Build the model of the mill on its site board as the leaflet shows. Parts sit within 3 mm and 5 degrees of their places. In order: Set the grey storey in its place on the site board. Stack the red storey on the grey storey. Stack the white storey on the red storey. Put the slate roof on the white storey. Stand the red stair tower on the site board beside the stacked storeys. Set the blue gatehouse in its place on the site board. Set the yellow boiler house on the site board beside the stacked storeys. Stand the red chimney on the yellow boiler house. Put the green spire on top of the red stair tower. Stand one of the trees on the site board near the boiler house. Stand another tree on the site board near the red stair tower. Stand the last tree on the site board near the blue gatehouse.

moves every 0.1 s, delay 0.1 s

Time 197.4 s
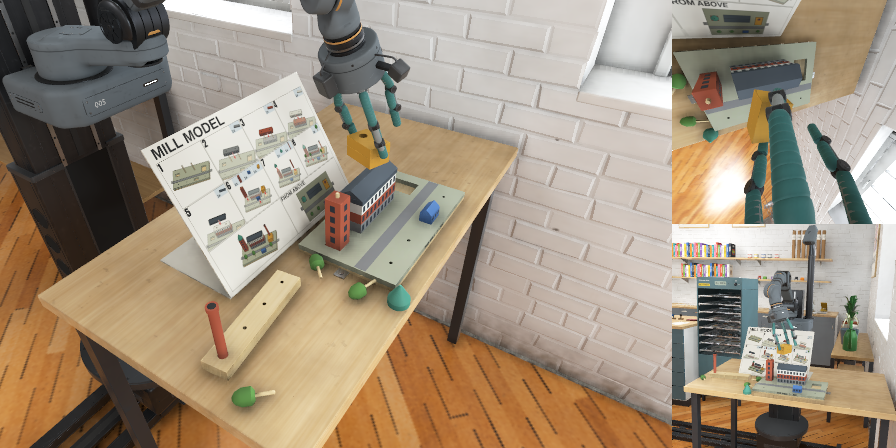C538 R524604460529593524482481596082e454520470

R528507544501488499500
R526509545501488499500
R524514543500488499500
R520525538500490499500
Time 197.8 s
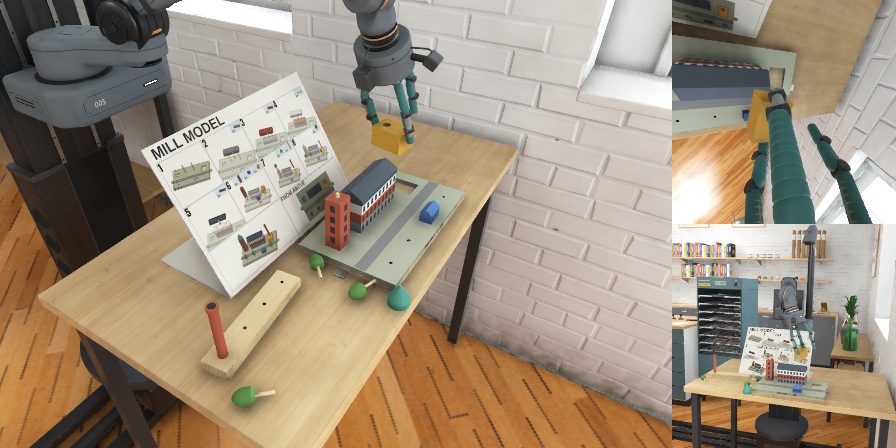C538 R536608479524592530464480591082e464531477

R515535532501492499500
R509543524501495499500
R505547517500497499500
R503546511500498499500
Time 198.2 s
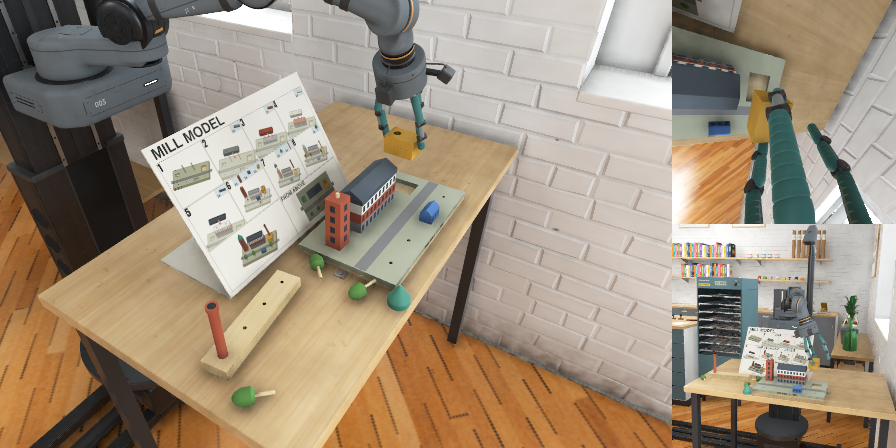C538 R541624492521592533454480586082e470544482

R502541506
R500531502500500500500
R500521500
R500510499
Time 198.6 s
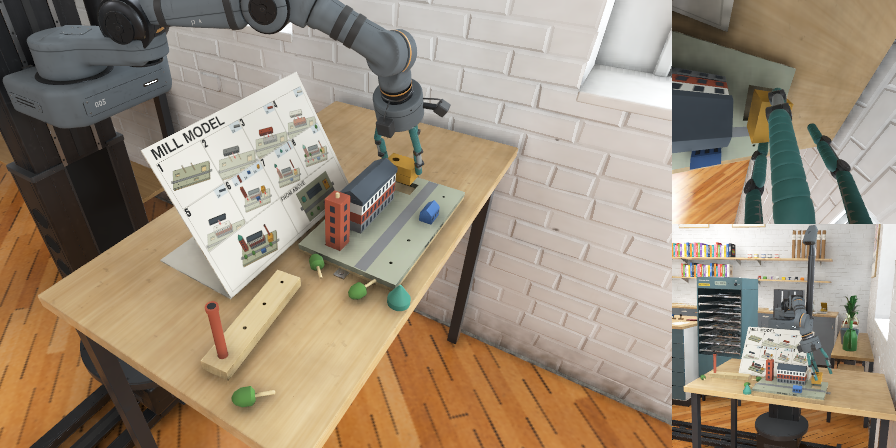C538 R542640495521592533452480586082e472554482

hold
hold
hold
hold
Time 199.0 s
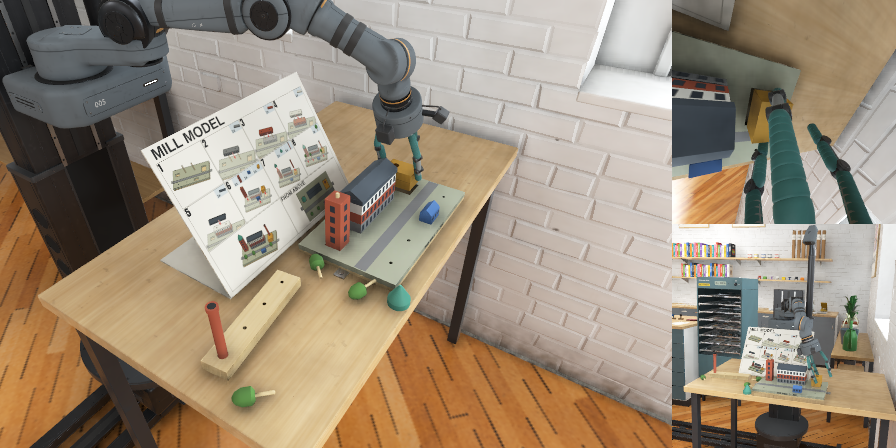C538 R542642495521592533453480586082e472554482

R500504499
R501507499
R501508499499500499500
R501505499
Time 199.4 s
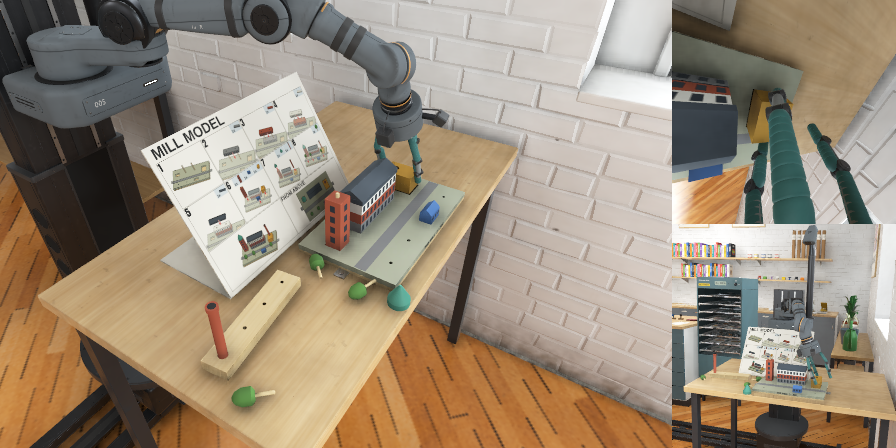C538 R542645494521592532452481586082e473556482

R500502500
hold
hold
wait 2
R500503500
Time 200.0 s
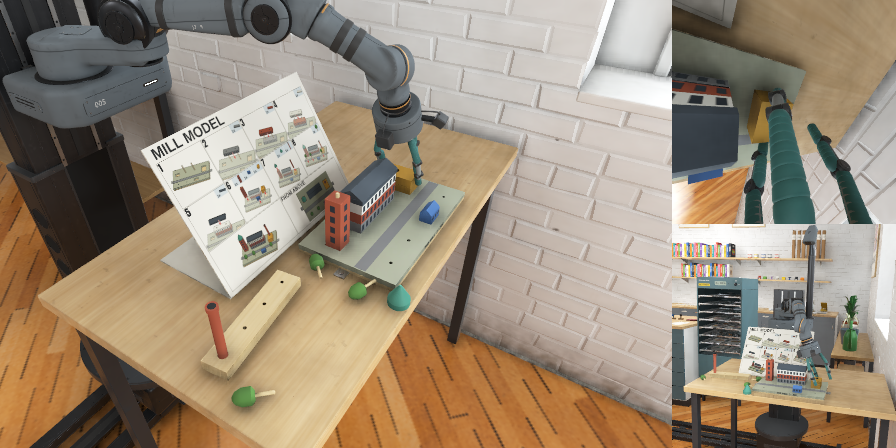C538 R542645494522592532452481586082e473556483

R500506500500499501500
R500506500
R500504500
hold
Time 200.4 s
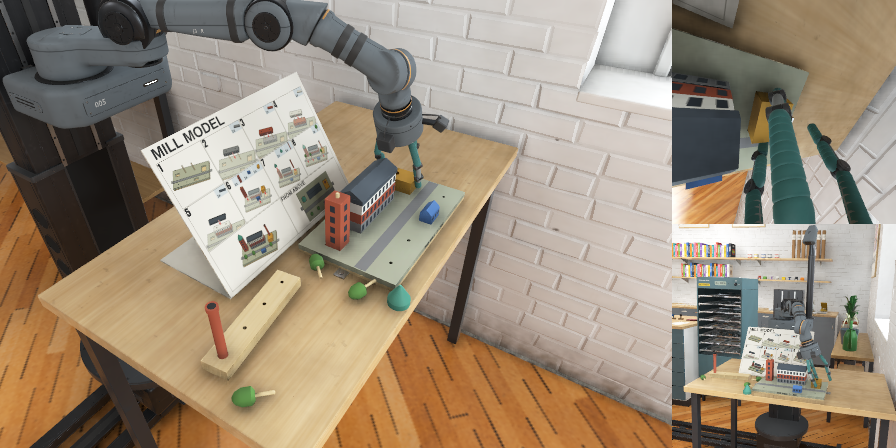C538 R542647494521592532452481586082e473559482

hold
hold
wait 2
R501501501500500500512
R501501502
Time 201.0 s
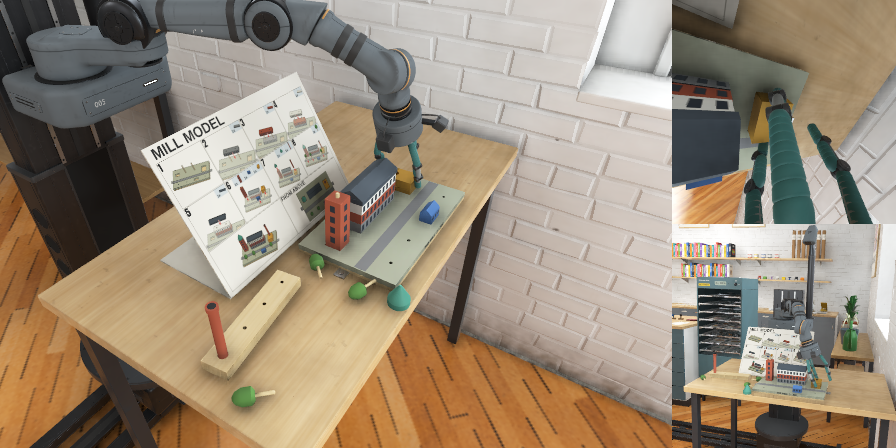C538 R542647494521592532452481586082e473559482

hold
hold
R500499500
hold
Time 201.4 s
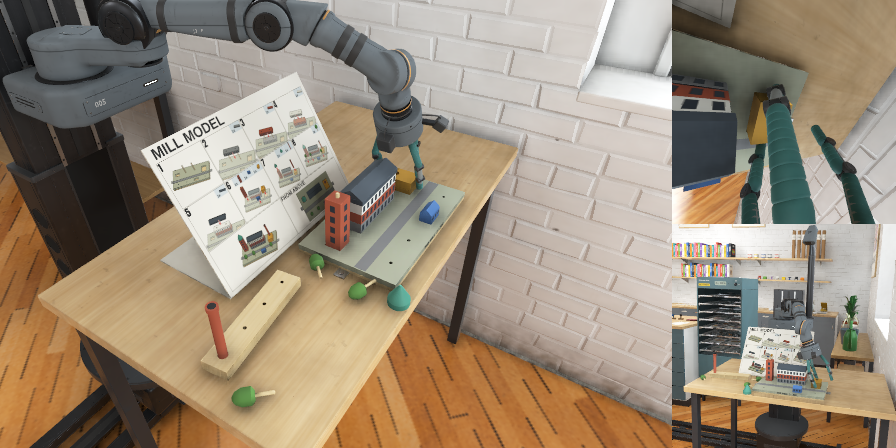C538 R542647495521592532452481586094e473559483

hold
hold
R500487500
R500473499
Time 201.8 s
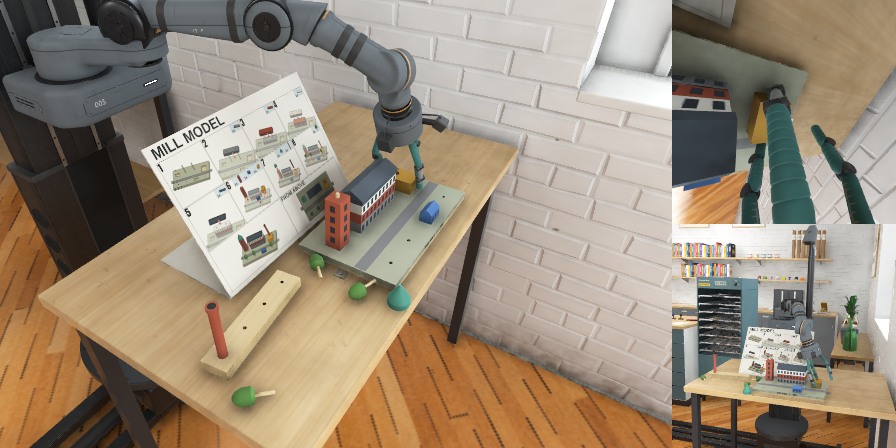C538 R542645495521592532452481586094e473557483

R500461494500501499500
R500455488500502498500
R500455478499502496500
R498459469499503494500
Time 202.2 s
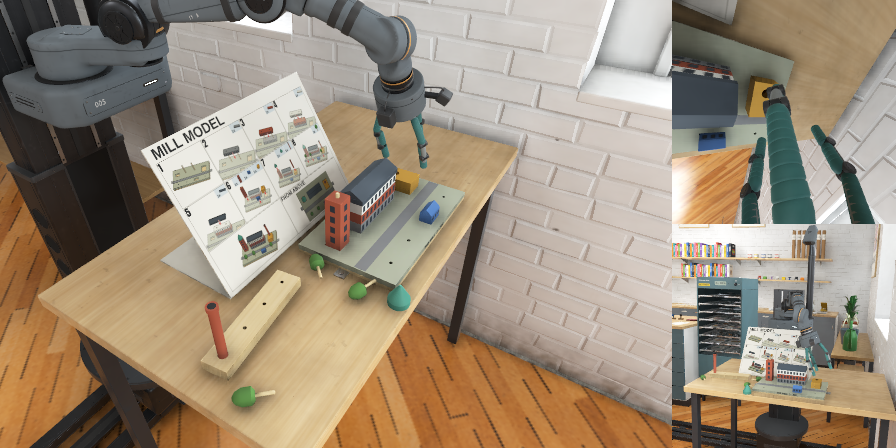C538 R543627489525592531453484587094e470542481

R495466460498505491500
R492474455495506490500
R488485453493506489500e476470493
R485494452491507489460
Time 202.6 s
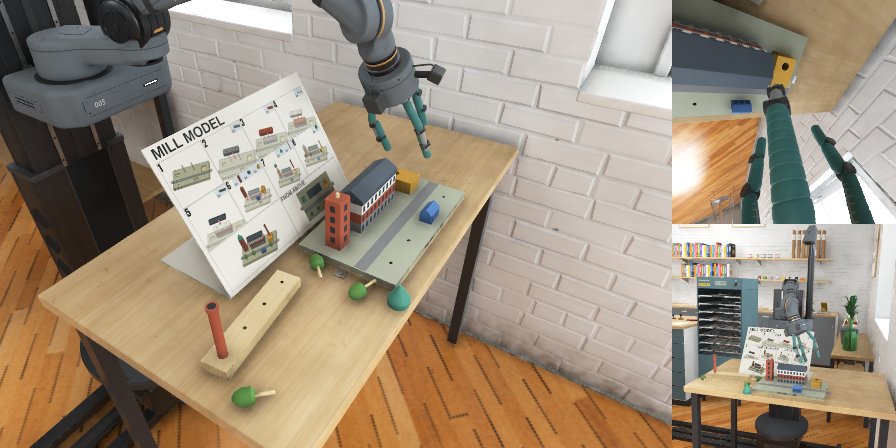C538 R539615471541588522459496591094e460526476

R482499451488508490460
R481499451486509491460
R479500454485509493500
R477501457485509496500
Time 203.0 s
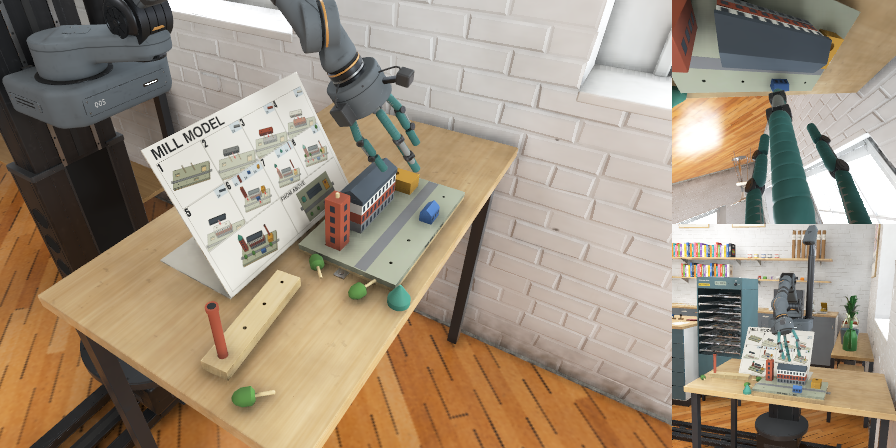C538 R531615449555583500472519594071e450519476

R477501460484509498500
R477501461484509499500
R476500463484509501500
R475501465484509503500
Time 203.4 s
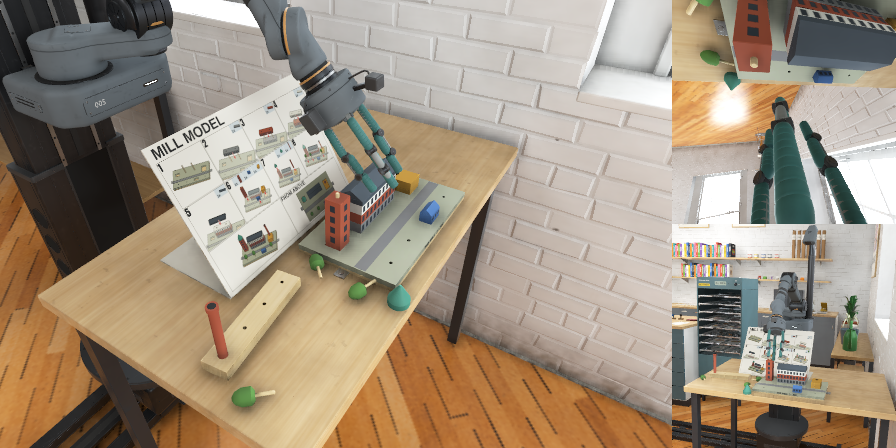C538 R521615432555579473485541590053e444519480

R475502467484509505500
R475504468484510506500
R475508469485510507500
R475510471487510509500
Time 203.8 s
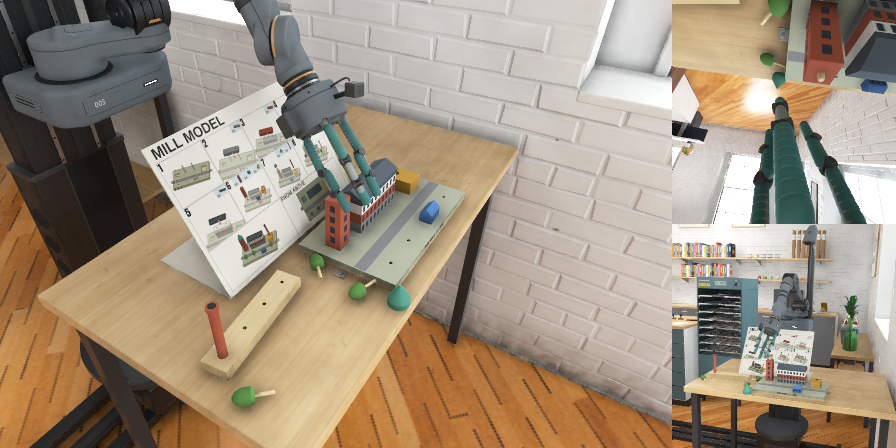C538 R509616418543574449492560580053e444521482

R474511472488510510500
R474512472488509511500
R473512475489509512500
R472511476491510513500
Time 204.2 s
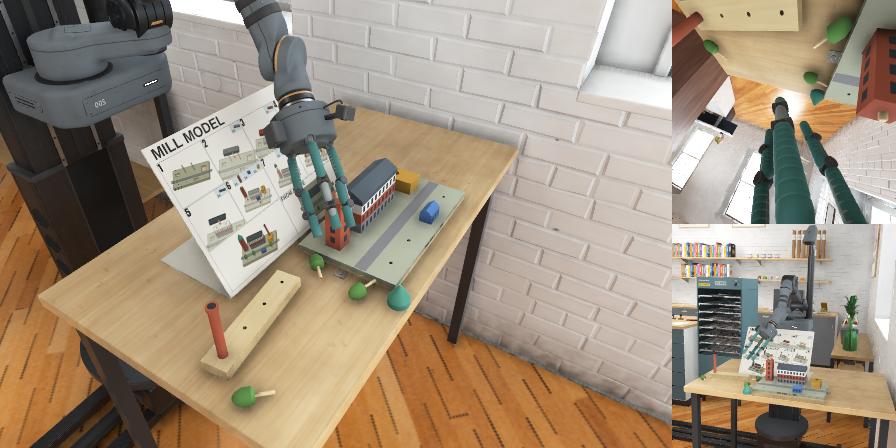C538 R497621406523569432492572569053e450524478

R472511477493510514500
R471512477494510514500
R470511479495510514500
R469510482496510515500
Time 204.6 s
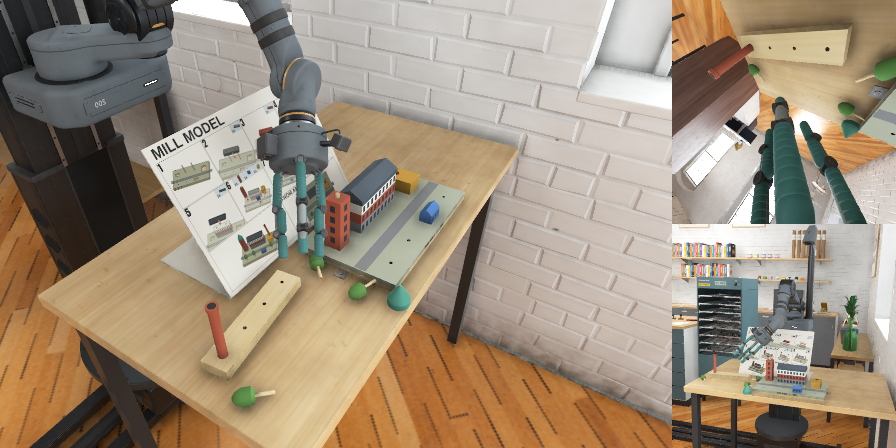C538 R483626396498565424486575564053e455531472

R468510483497510515500
R466511483499510515500
R466511483500509514500
R468511483501508511500
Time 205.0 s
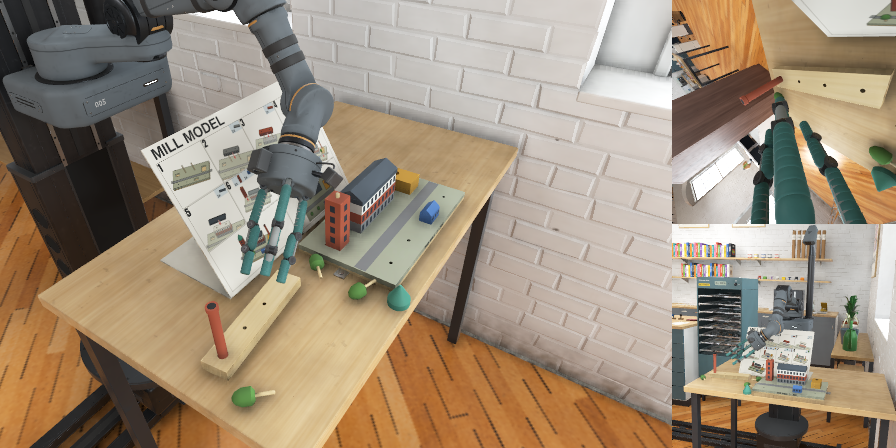C538 R469631388473560425478573565053e459540465

R476509484501506507500
R485506487500503504500
R493503494
hold
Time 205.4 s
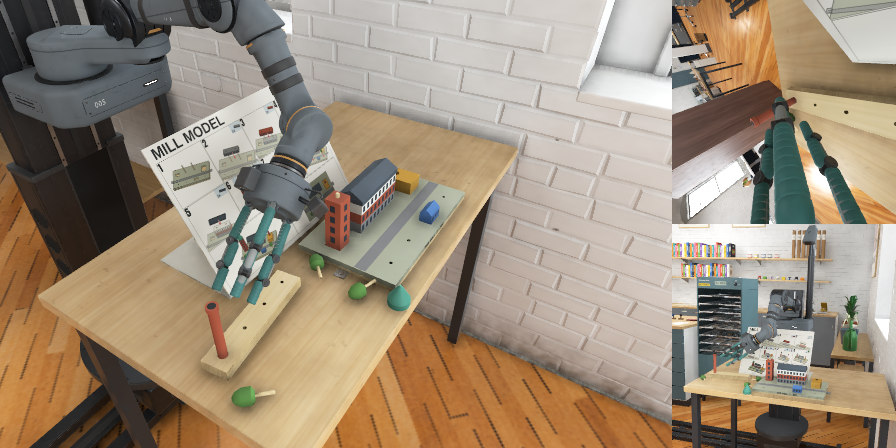C538 R461634383464558427477570567053e459545459

hold
R500500500
hold
hold
hold
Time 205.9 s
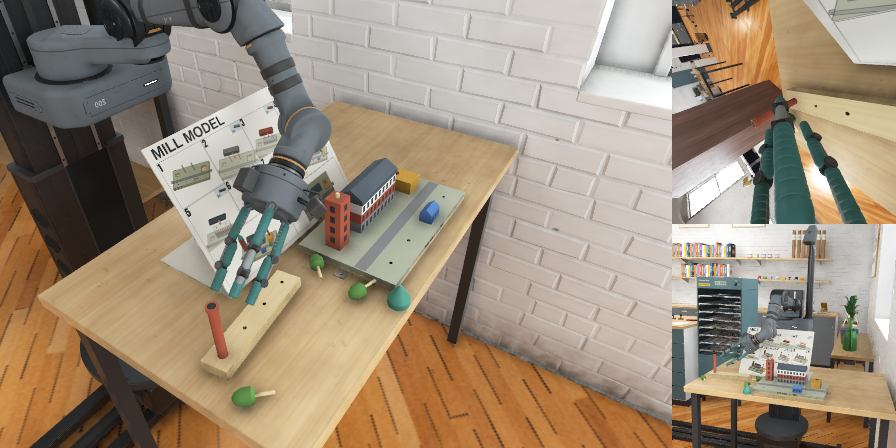C538 R461633383465558427477570567053e459544460

R499503488
R497507475500500500490
R494510467
R493509468500500500487
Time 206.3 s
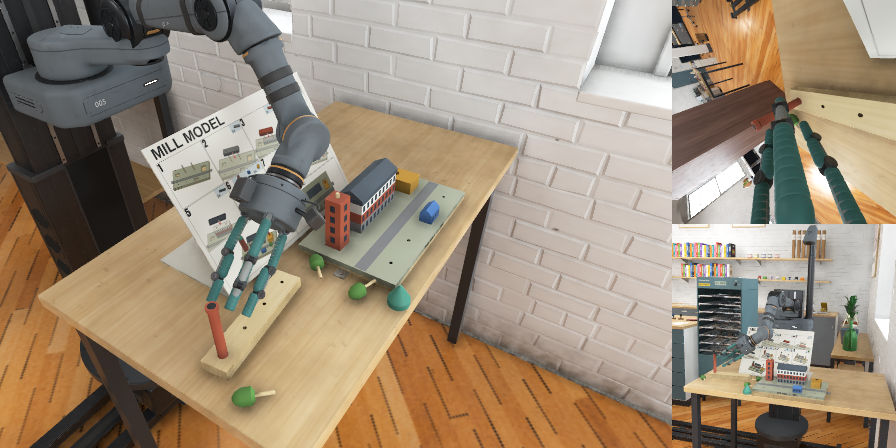C538 R460636374464558427477570567047e457549453

R493507476
R495505485500499499488
R497503493
R497501498
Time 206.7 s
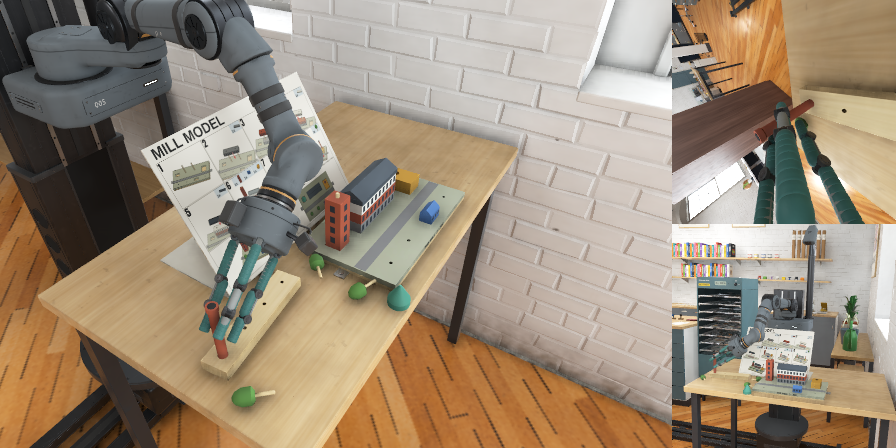C538 R458638367464558427477570567029e455552448

hold
hold
hold
R500500500500500500488
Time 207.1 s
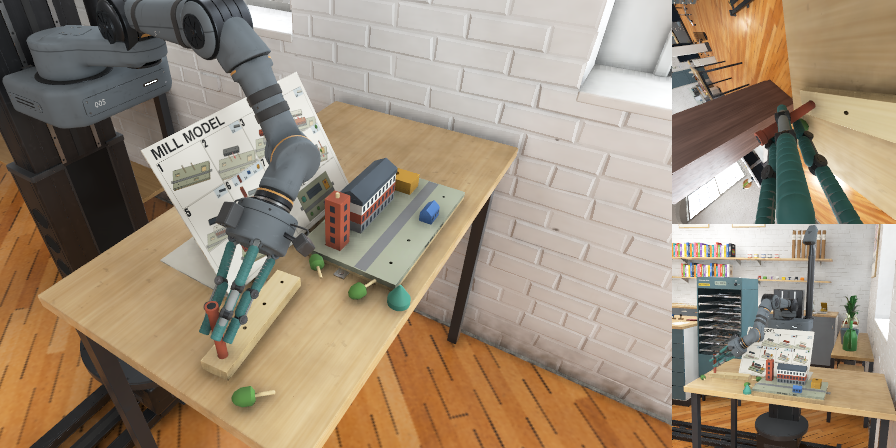C538 R457638367465558427477570567027e455551448

hold
hold
hold
hold
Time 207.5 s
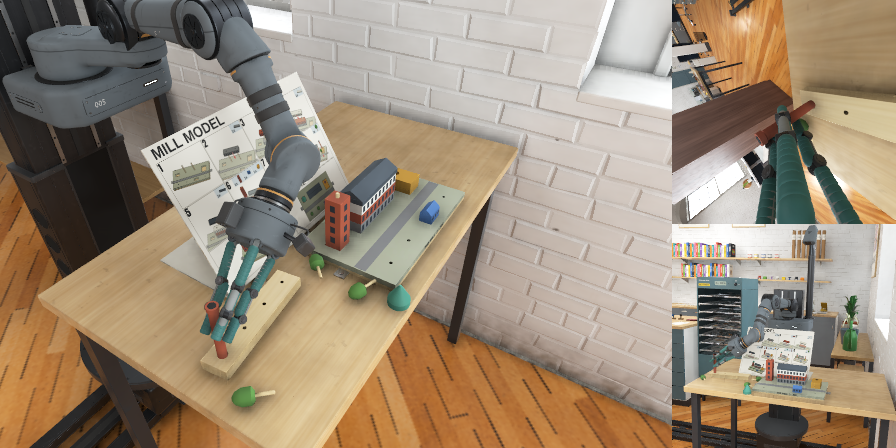C538 R457638367465558427477570567024e455551448

hold
R500499500
R500491500
R500482500
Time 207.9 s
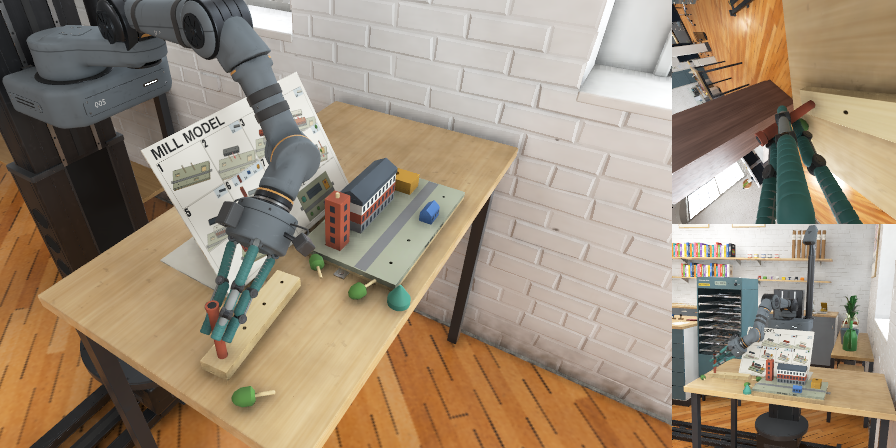C538 R457637367465558427477570567024e455550448

R500480500
R499485500
R500492500
R500498500
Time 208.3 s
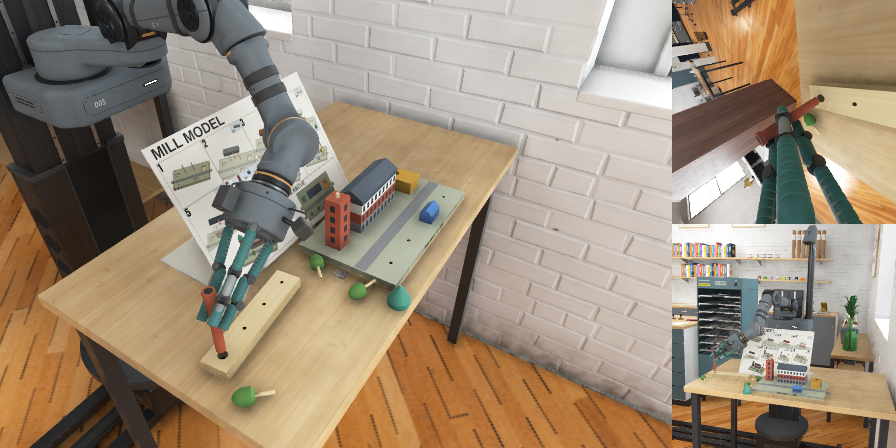C538 R457630367465558427477570567024e454545449

hold
hold
hold
R504489505500499500500
R509479512500497500500
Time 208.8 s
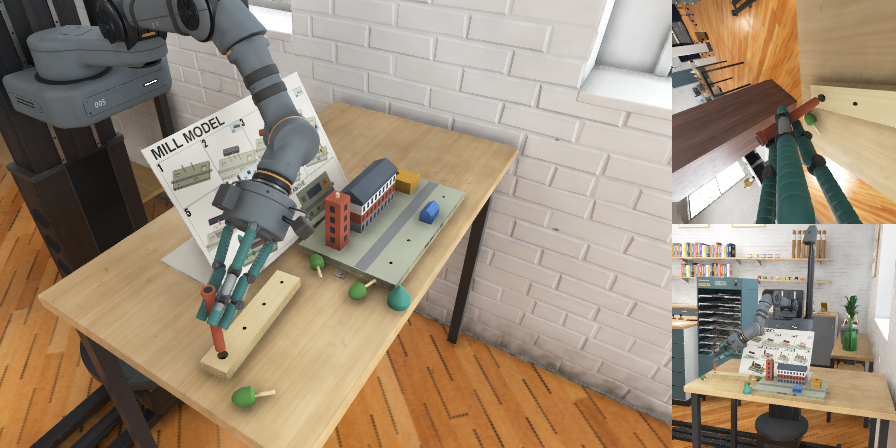C538 R457630367465558427477570567024e454543450

R516475525500493500500
R521476534500491501500
R526478540500490501500
R527481541500489500500
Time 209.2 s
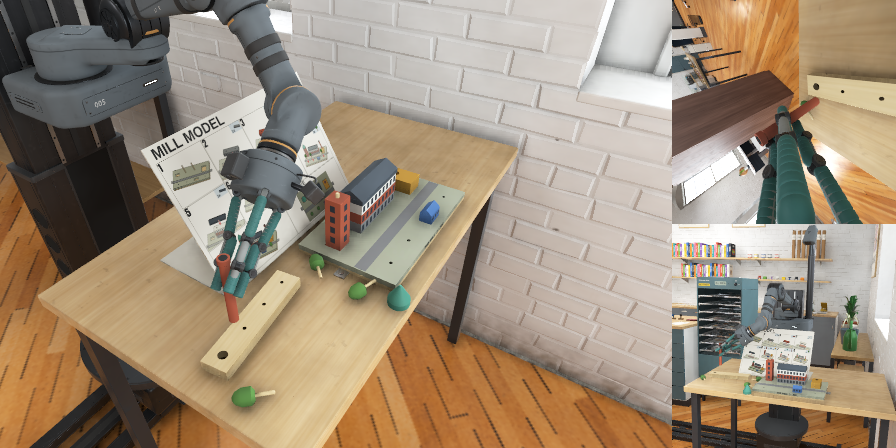C538 R465620379474558423469570564024e454531462

R527482541500489500500
R526482541500489500500
R527482542500489501500
R528482542500489501500
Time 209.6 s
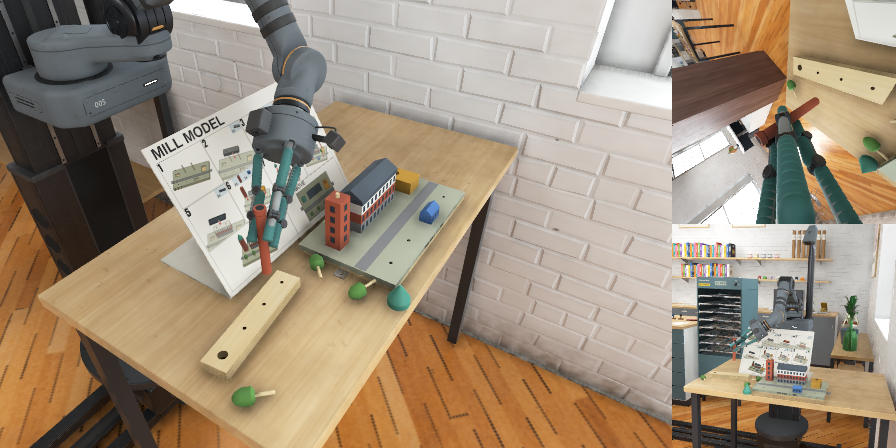C538 R477612397488558419458571557024e454522478

R528482542501489500500
R527482541501489500500
R526481541500489500500
R527481542500489500500
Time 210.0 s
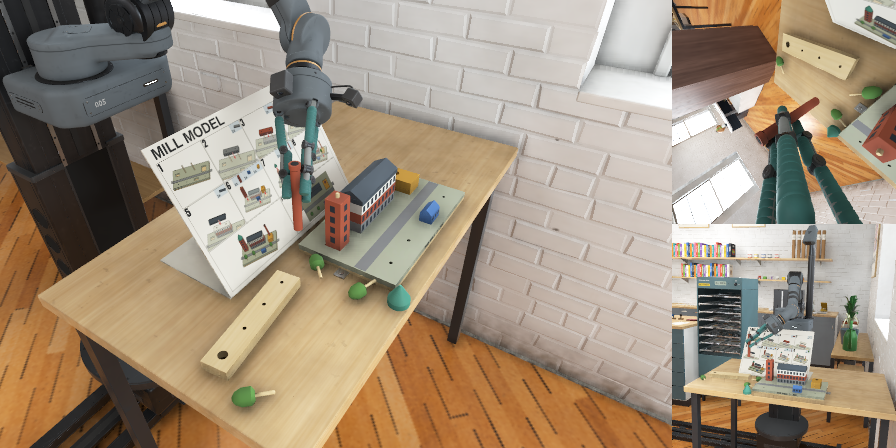C538 R489603415502558419449570550024e452515492

R527482542500489500500
R528483542500488500500
R528487543500488500500
R528492544500488500500
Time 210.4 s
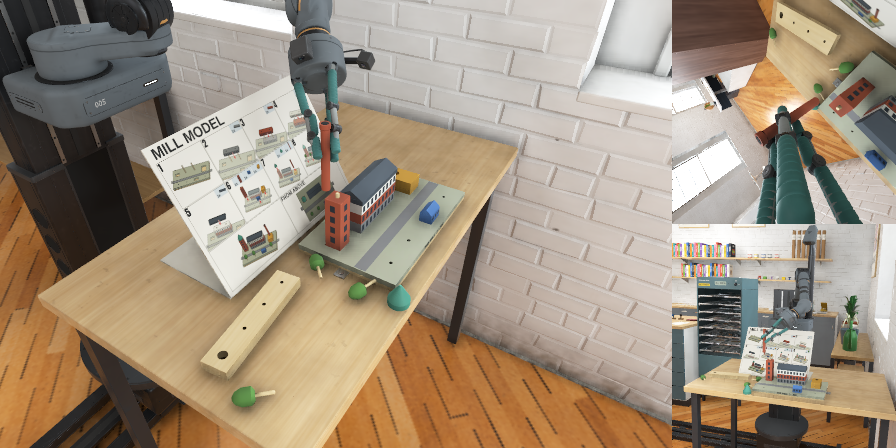C538 R501596434516558420441570540024e449510504

R529499544500488500500
R529505545500488500500
R529509544500488500500
R529510544501488500500
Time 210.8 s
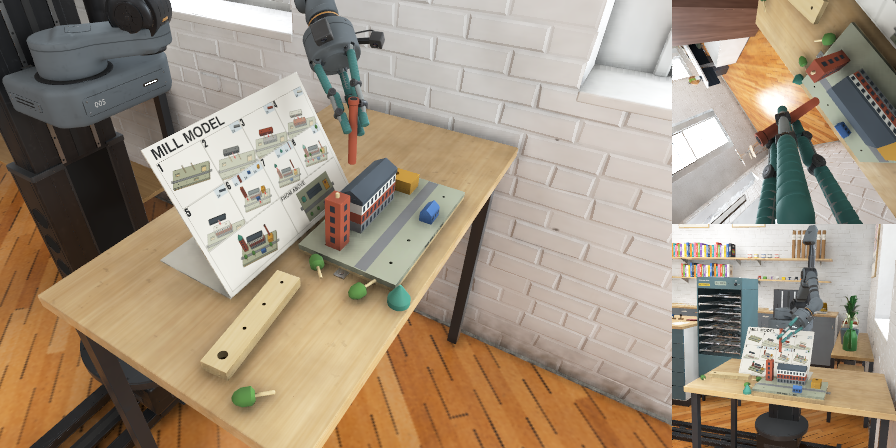C538 R513596453530558424435570528024e450512514

R528510544501487500500
R528510545500487500500
R528513544500488500500
R528516543500488500500
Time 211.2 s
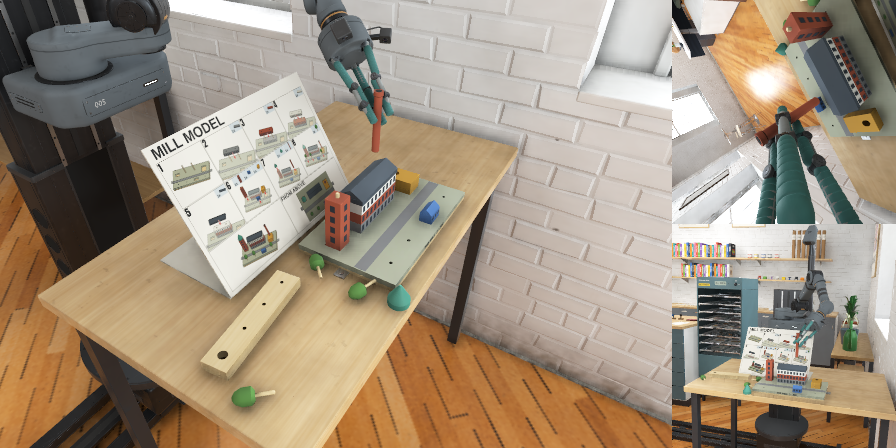C538 R526601473543559431430570516024e453516522

R524526537501489500500
R519535530501491499500
R514539522500493499500
R510538516500495500500
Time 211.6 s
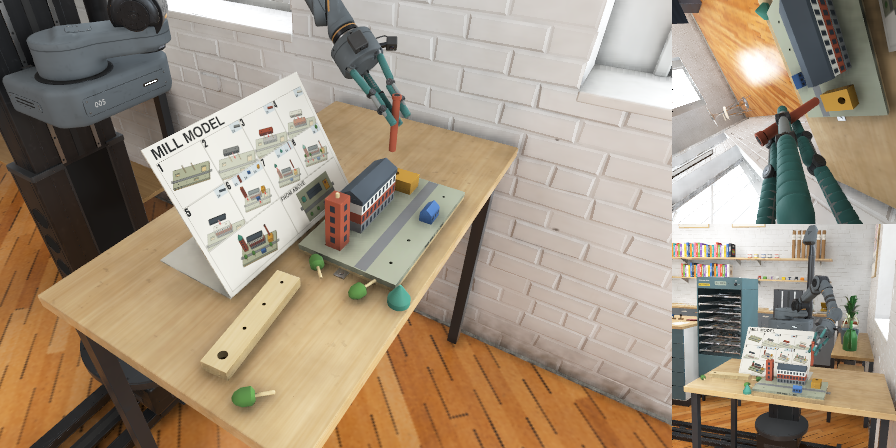C538 R535613488552559438429570506024e460527529

R506530509501497500500
R502520504
R500510500
hold
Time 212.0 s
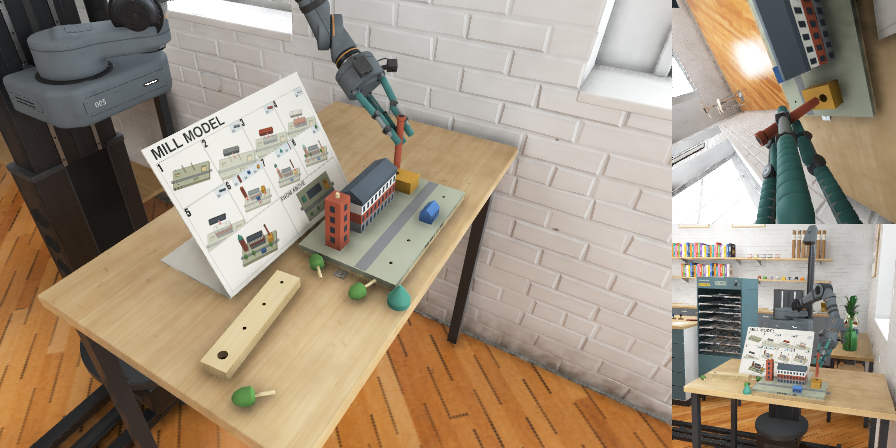C538 R537625492554559440428570504024e463534530

hold
R500500500
hold
hold
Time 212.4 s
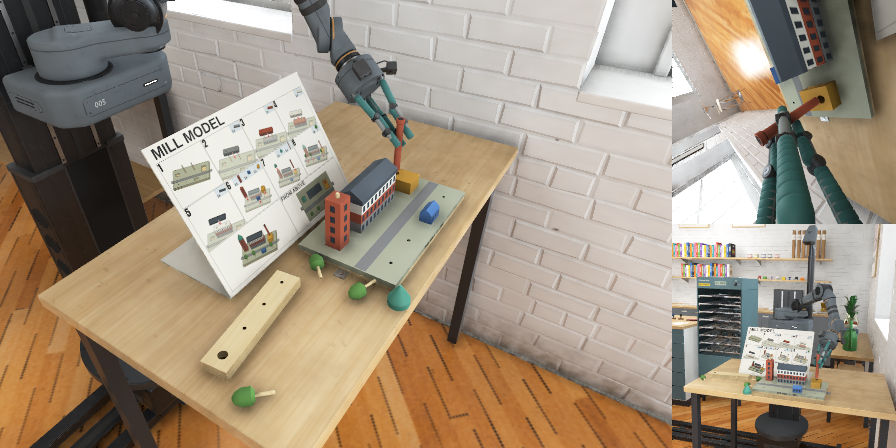C538 R537625491554559440428570504024e463534530

R499504501
R498508501
R499506501
hold
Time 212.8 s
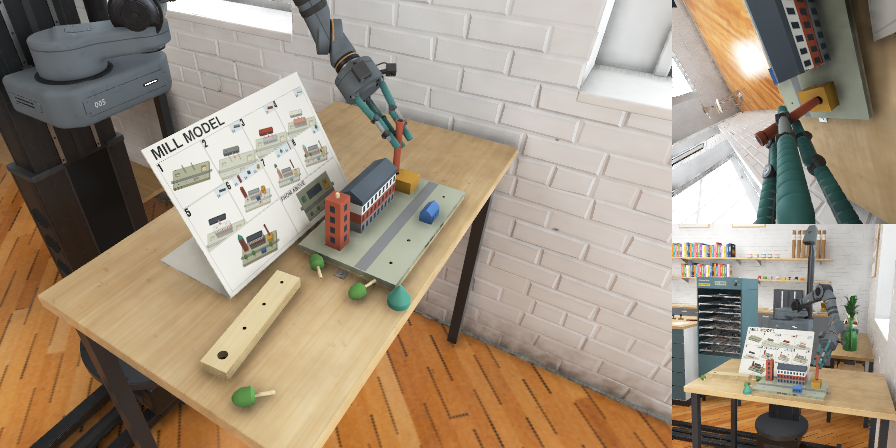C538 R537627492554559440428570504024e464535530

hold
hold
R500500500
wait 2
R500502501
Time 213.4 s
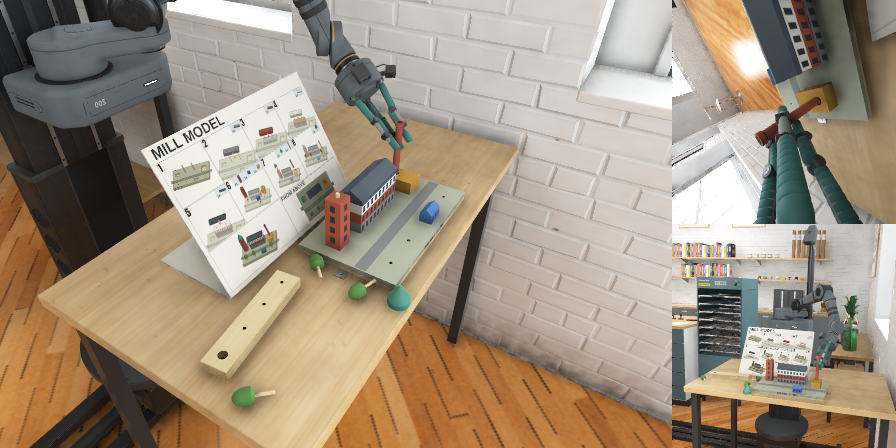C538 R537627492554559440428570504024e463535530

R501503501
R501504501
R500503500
R500502500
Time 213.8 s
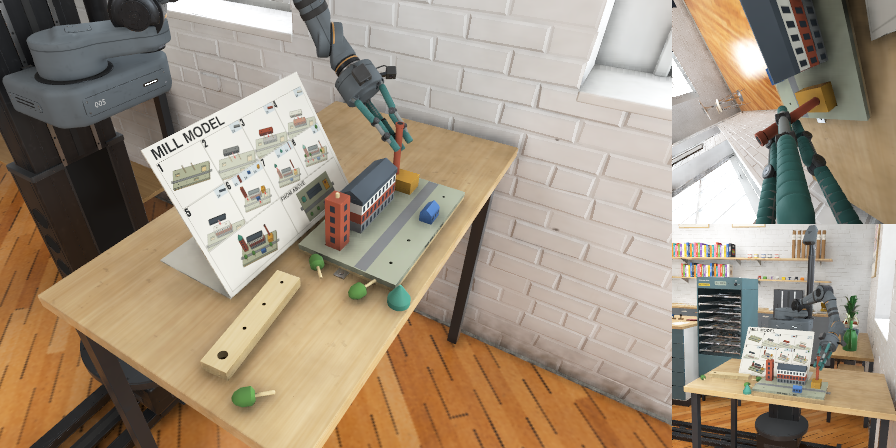C538 R537628492554559440428570504024e464536531

hold
hold
hold
hold
R500505500
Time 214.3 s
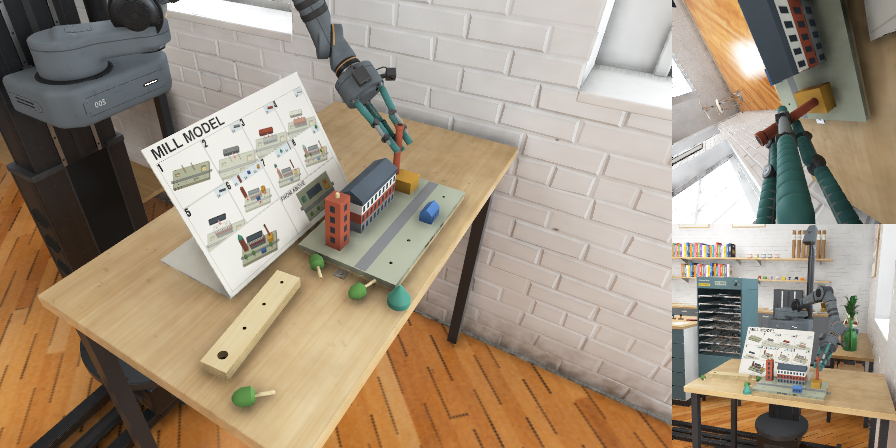C538 R537629492554559440428570504024e464537531

R499511500
R500511499
R500508500
R500504500501500500500
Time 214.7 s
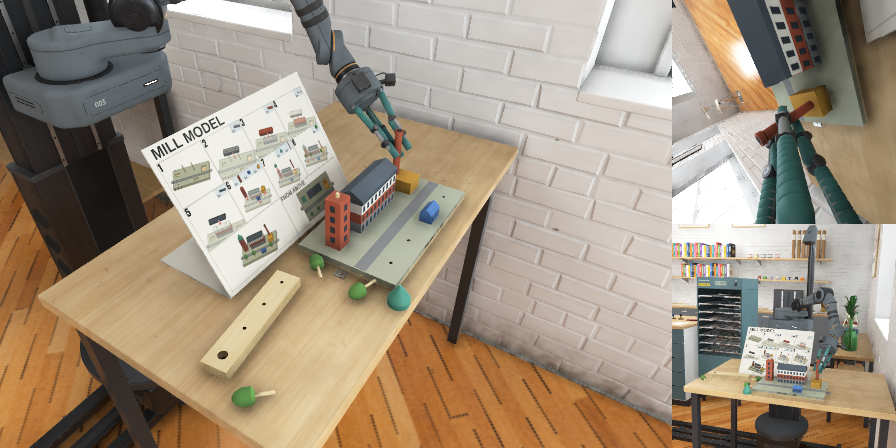C538 R537633492554559440428570504024e465540531

hold
hold
hold
hold
R500501501500500500511
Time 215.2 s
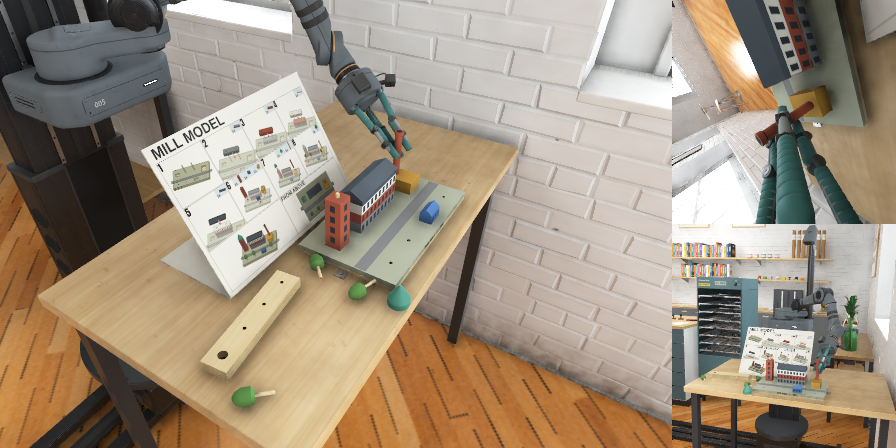C538 R537633492554559440429570504024e465540531

R500500501
hold
hold
hold
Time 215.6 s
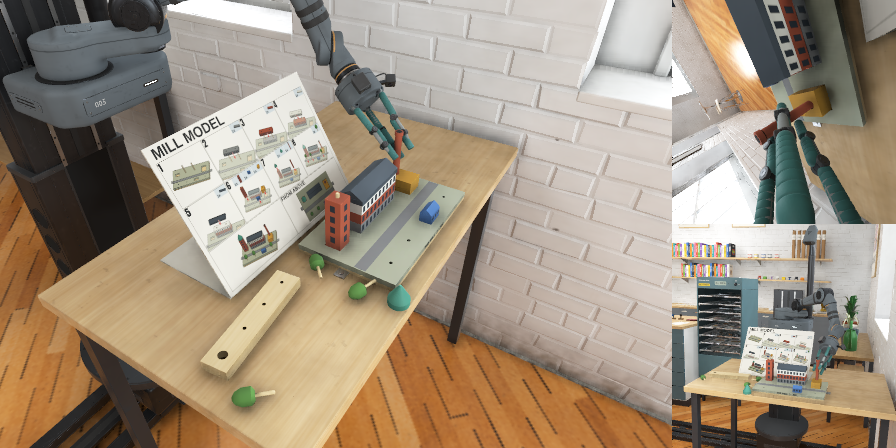C538 R537633492554559440429570504035e465540531

hold
R492496509e492494509
R483491518
R475483527500500500500
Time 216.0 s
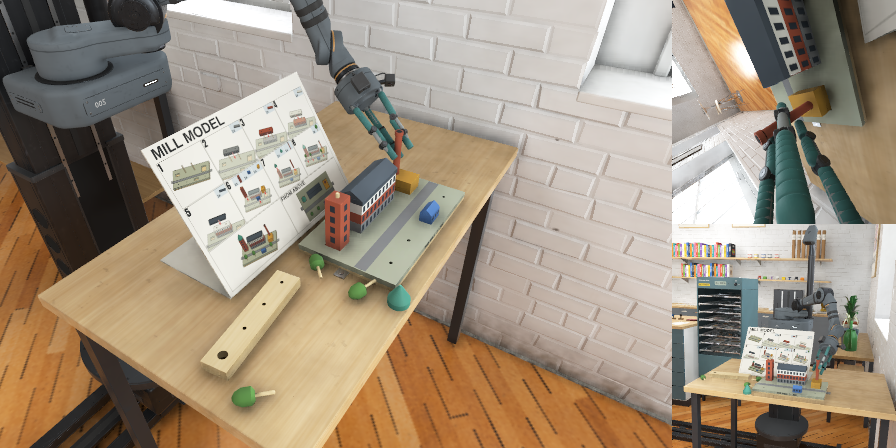C538 R535632494554559441429570505035e462537534

R472477525501502500500
R479467507502505499500
R489459485502507499500
R497460468503509499500
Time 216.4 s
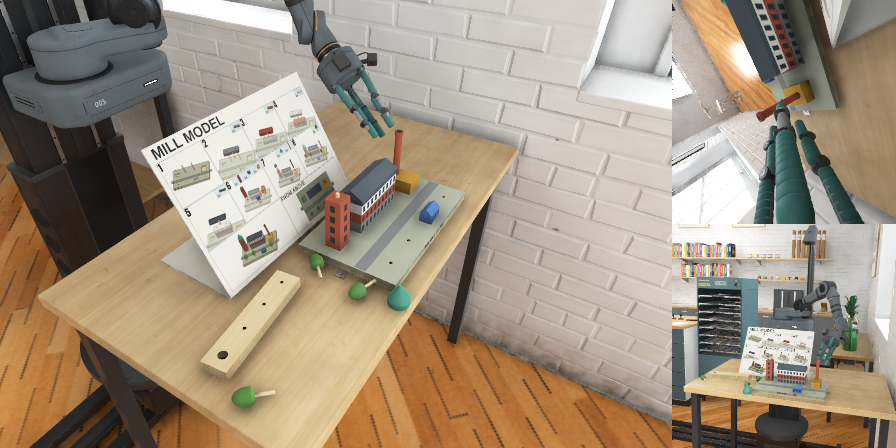C538 R525619501553560440430571508035e454524537

R500467458505510498539
R502479452505512497500
R502490449505513496500
R502501448505513496500
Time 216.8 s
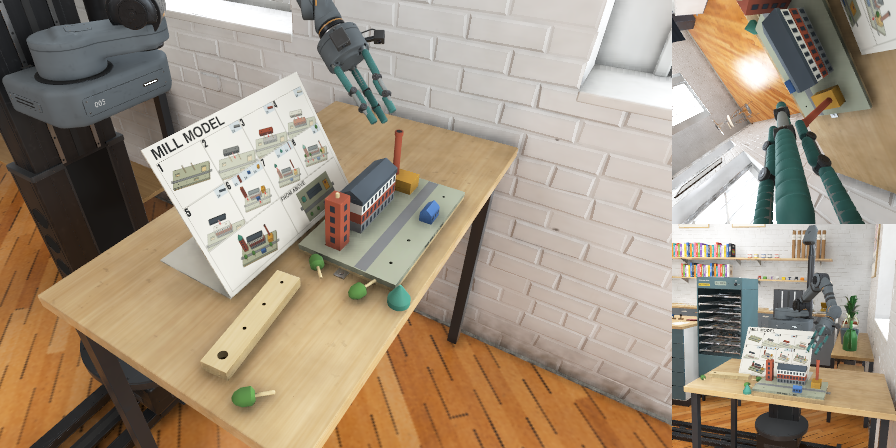C538 R525607483545562436435572524044e453517525

R502509447505513496500
R502513448505512496500
R502515448505512496500
R502516449504512496500
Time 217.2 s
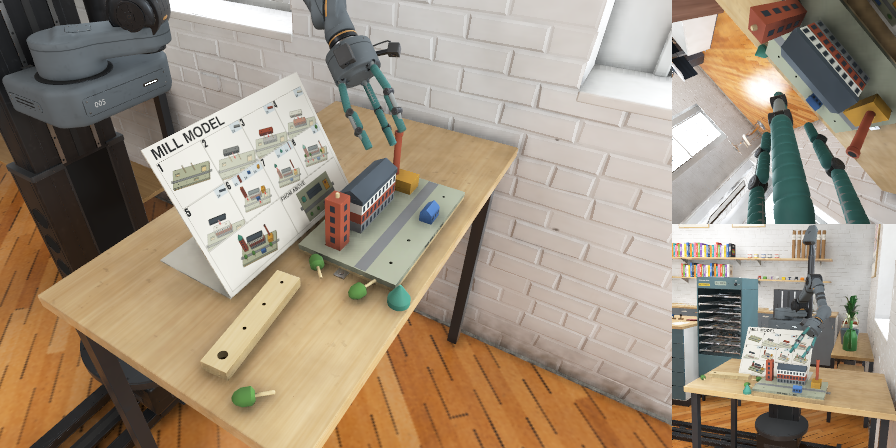C538 R526611460536565433446573542074e459522510

R501516449504512495500
R501516450504512495500
R502516449504513495500
R502518451504512495500
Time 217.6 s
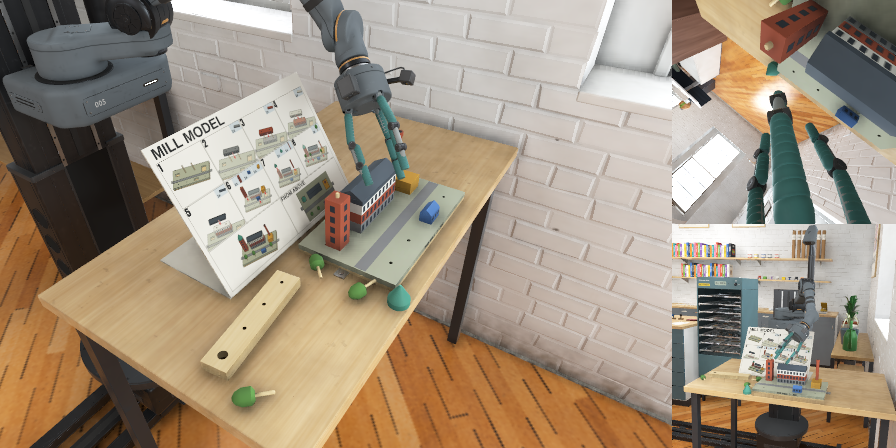C538 R527618438527567431460573556074e464531496

R502521452504512495500
R502525455504511496500
R502529457503510496500
R502531462502508496500
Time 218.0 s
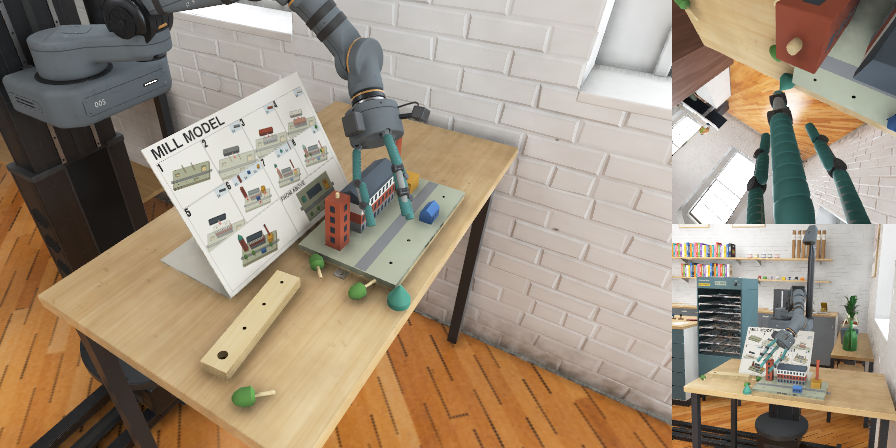C538 R527628417518570431476571566074e469544481

R503529469501506497500
R503522479501503498500
R502516488
R502508495500500499500
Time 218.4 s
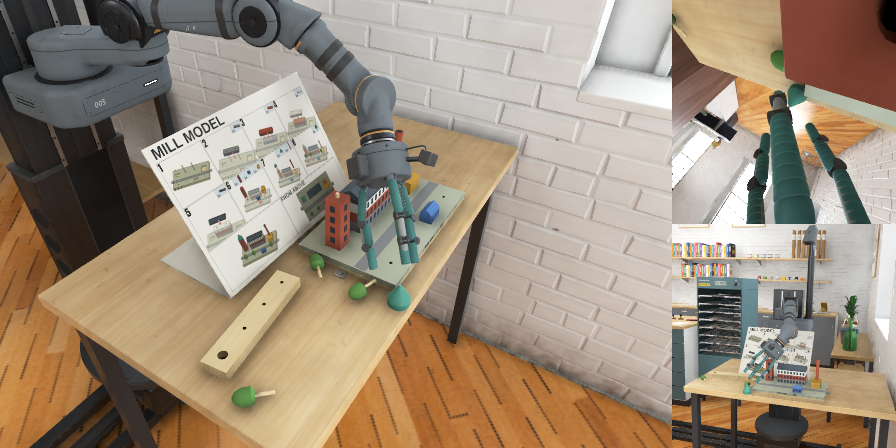C538 R528640404515571431484570569074e470557473

hold
hold
hold
hold
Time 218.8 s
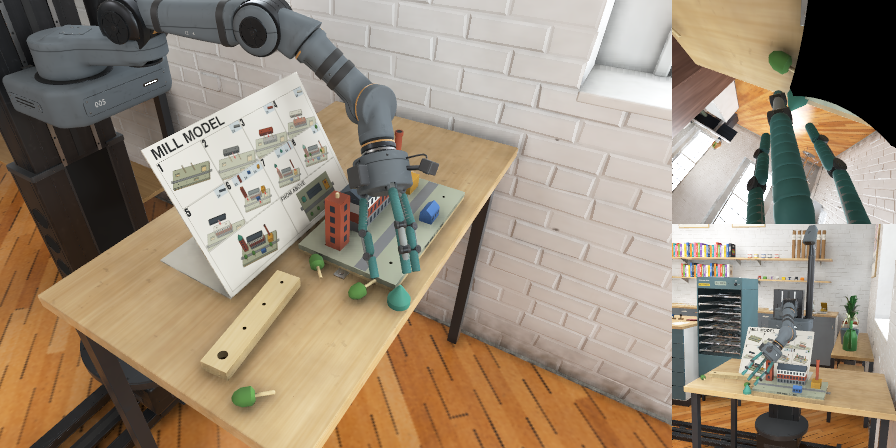C538 R528641404515571431484570569074e470558472

R502509499500500500497
R503517498
R503521494500499499489
R503520490500499499490
